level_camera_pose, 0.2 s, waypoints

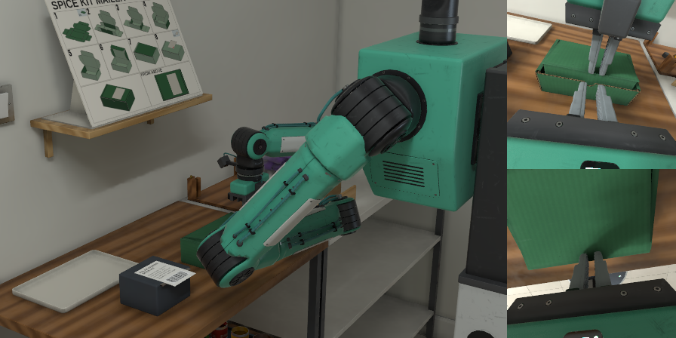R -2 734 1802, 1 100 0, 54 -1 84, 10. L 50 731 1760, -78 37 50, 53 -1 85, 16. Base. Camera 1652, 0 31 95, 100 -1 0
R500684701501600500554499584010 L513683690422537550553499585016 B500500500

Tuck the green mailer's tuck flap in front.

R500688701501600500554499584010 L513683689421537550553499585016
